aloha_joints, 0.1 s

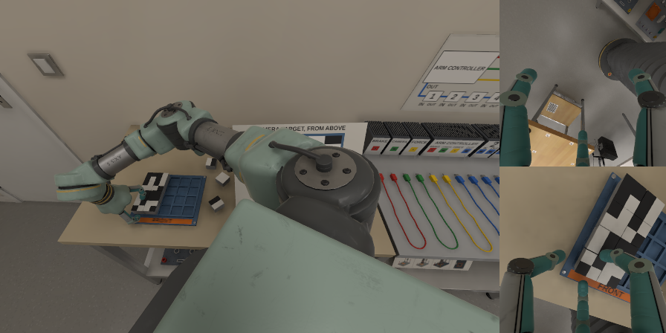R joints 74 23 -99 78 -146 99 5, 570 -185 45, 12 -26 -96, -90 -43 1, 60, tips 0 -38 146, 32 19 146, -33 20 147. L joints -8 127 15 117 -82 93 -87, 354 385 407, 0 0 -100, 0 -100 0, 142, tips 0 82 147, 71 -41 147, -71 -41 147. Torso joints 490. Base. Head -62 50. Camera 63 -66 671, 30 -56 -77, -88 -48 0
[-0.133, 2.222, 0.257, 2.041, -1.437, 1.625, -1.523, 1.00, 0.000, 0.082, 0.147, 0.071, -0.041, 0.147, -0.071, -0.041, 0.147, 1.287, 0.401, -1.720, 1.360, -2.556, 1.723, 0.094, 0.42, 0.000, -0.038, 0.146, 0.032, 0.019, 0.146, -0.033, 0.020, 0.147, 0.490, 0.000, 0.000, 0.000, -1.074, 0.874]

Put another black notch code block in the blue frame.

[-0.133, 2.221, 0.257, 2.040, -1.437, 1.625, -1.523, 1.00, 0.000, 0.082, 0.147, 0.071, -0.041, 0.147, -0.071, -0.041, 0.147, 1.292, 0.402, -1.720, 1.364, -2.555, 1.727, 0.093, 0.42, 0.000, -0.038, 0.146, 0.033, 0.019, 0.147, -0.033, 0.019, 0.146, 0.490, 0.000, 0.000, 0.000, -1.073, 0.874]
